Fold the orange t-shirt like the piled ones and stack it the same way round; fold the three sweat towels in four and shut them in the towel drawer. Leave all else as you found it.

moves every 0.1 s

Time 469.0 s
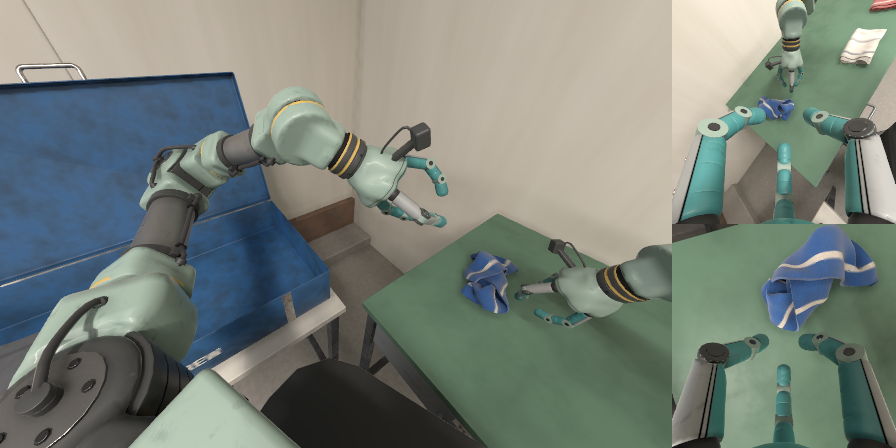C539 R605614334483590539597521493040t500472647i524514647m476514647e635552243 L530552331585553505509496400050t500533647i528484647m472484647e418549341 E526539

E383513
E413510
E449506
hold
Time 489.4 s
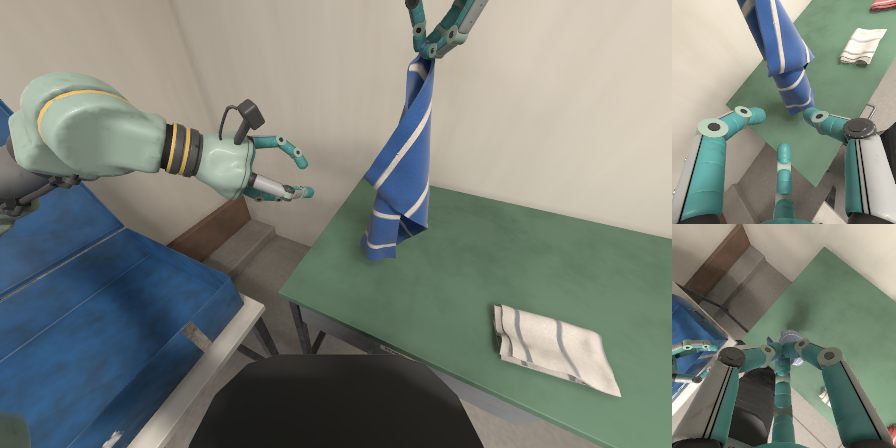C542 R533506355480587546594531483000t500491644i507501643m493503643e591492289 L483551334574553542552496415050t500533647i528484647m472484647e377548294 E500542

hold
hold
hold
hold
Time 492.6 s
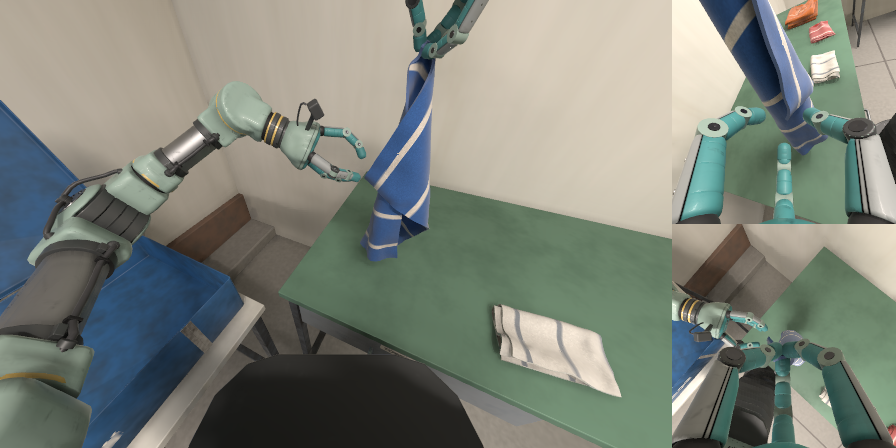C542 R533506354480587546594531483000t500491644i507501643m493502643e591491289 L509557357589546496499493400050t500533647i528484647m472484647e408559317 E500542

L521505490
L519504490
L516503492
L513502493
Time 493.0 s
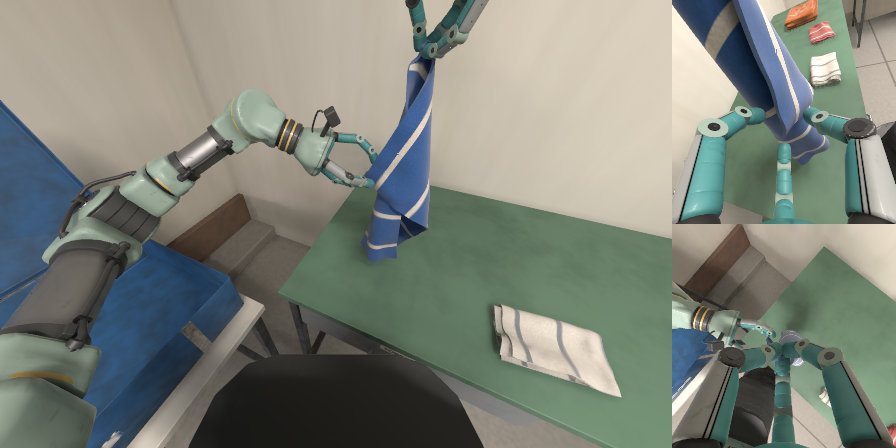C542 R533506354479587546594531483000t500491644i507501643m493502643e591491289 L515559354589546496499493400050t500533647i528484647m472484647e411560318 E500542

L508502495
hold
hold
hold
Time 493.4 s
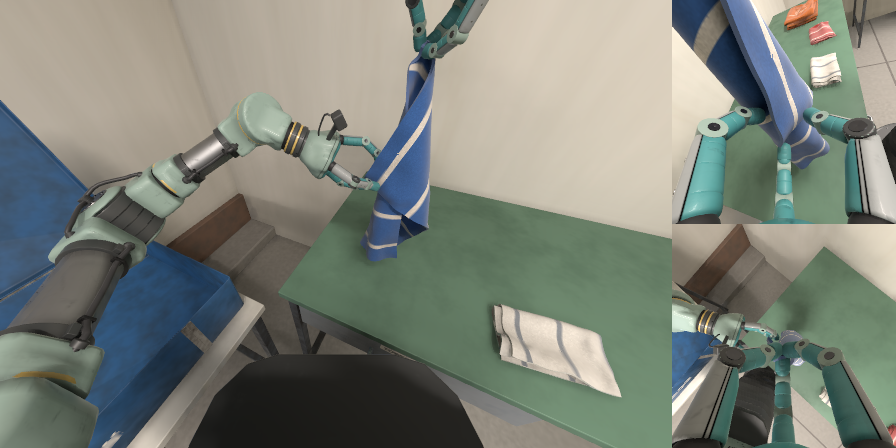C542 R533506354480587546594531483000t500491644i507501643m493502643e591491289 L517560353589546496499493400050t500533647i528484647m472484647e412560318 E500542

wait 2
Lt500491500i492504500m508504500
L500498499t500496499i495503499m505502499
Lt500485494i481511492m518510492
Lt500495500i495503500m504503500
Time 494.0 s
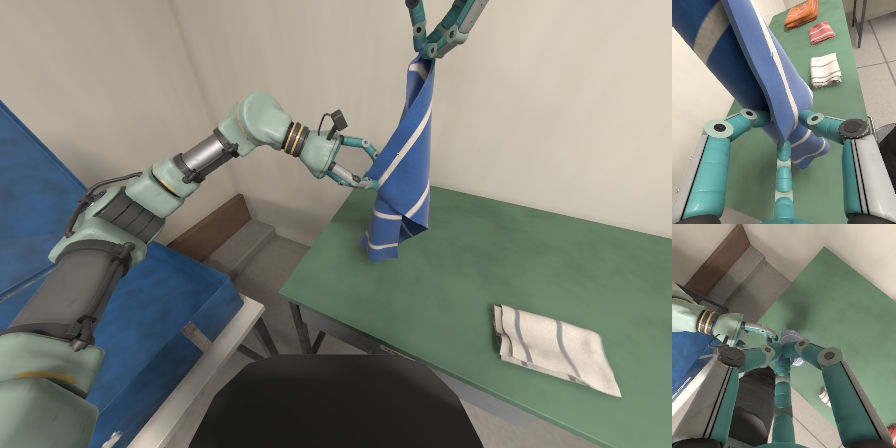C542 R533506354479587546594531483000t500491644i507501643m493502643e591491289 L517560353589546496499493400032t500525645i520489645m480488645e412560319 E500542

Lt500499502
Lt500501502i503498503m498499503
L500499499t500494498i492504497m508504497
L500499500t500481491i477513486m523513486
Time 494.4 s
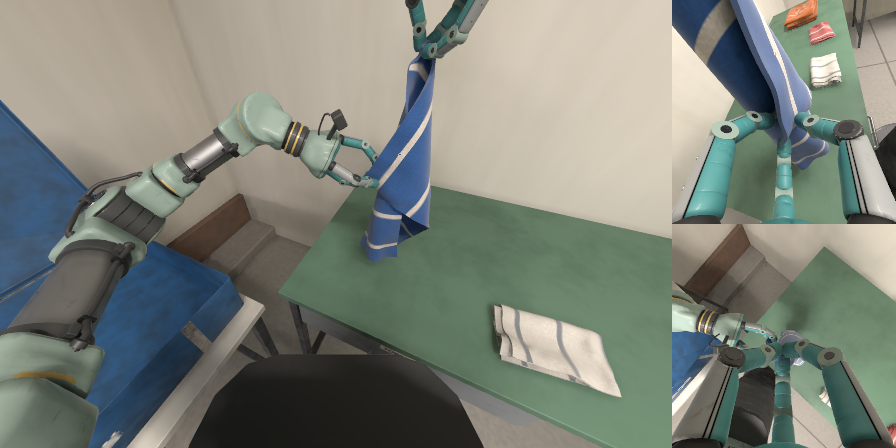C542 R533506354479587546594531483000t500491644i507501643m493502643e591491289 L517560353589546496499493400023t500521646i516491646m483490646e412560319 E500542

L501499500t500476487i471517479m529517479
L501499500t500486493i483510489m517510489
Lt500494498i492505496m508504496
L500499500t500497500i497502499m504502499
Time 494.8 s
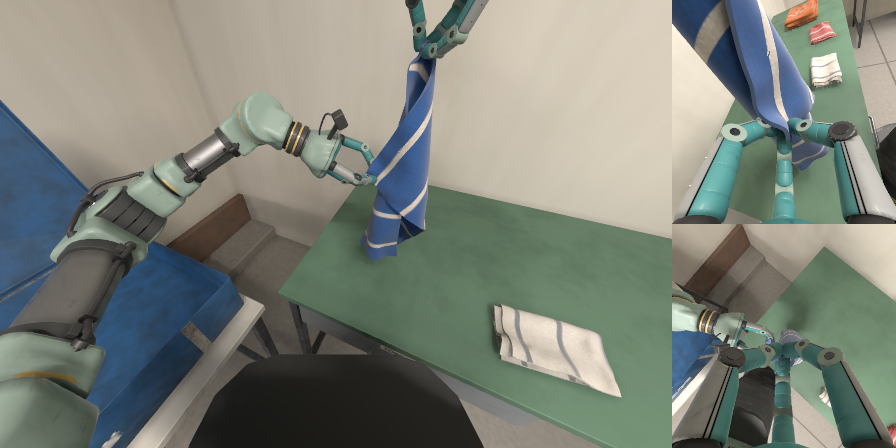C542 R533506354479587546594531483000t500491644i507501643m493502643e591491289 L518560354589546496499493400003t500512643i506496641m493496641e412560319 E500542

Lt500499501i499501501m501500501
L500498499t500491496i489507494m511506494
Lt500480488i477514482m523513482
Lt500474483i472517474m529516474
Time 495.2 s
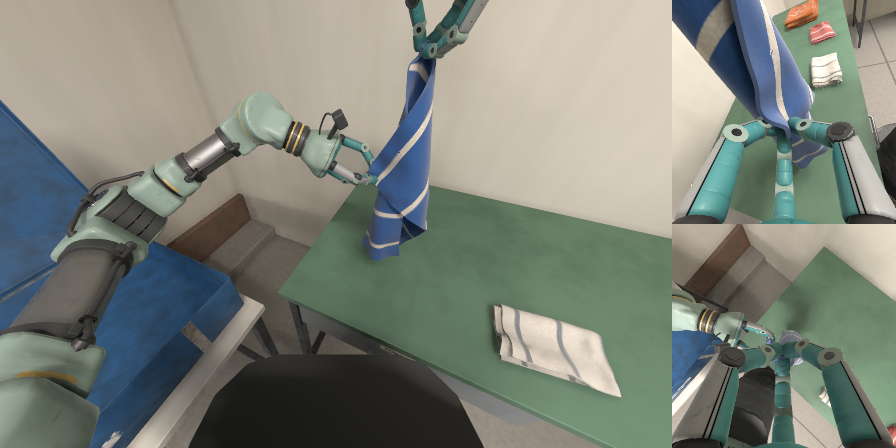C542 R533506354480587546594531483000t500491644i507501643m493502643e591491289 L518560354589546496499493400002t500512644i505496642m493497642e412560319 E500542

Li472517474m529516474
hold
Lt500475482i472517473
Lt500474482
